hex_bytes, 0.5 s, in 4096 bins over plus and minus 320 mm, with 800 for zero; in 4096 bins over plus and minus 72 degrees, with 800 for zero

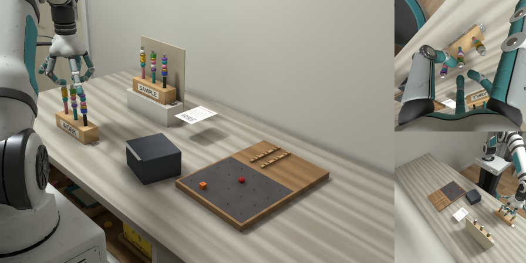R -358 455 1175, 0 100 0, 71 0 70, 30, tips 0 -24 133, 112 -36 130, 14 19 133, -13 19 133, -113 -37 129. Base. Camera 622, 2 46 89, 100 -3 0

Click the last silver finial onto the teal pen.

8736BB682800800800B7D8007F280080080080080880A8007F580D800800800800800800800
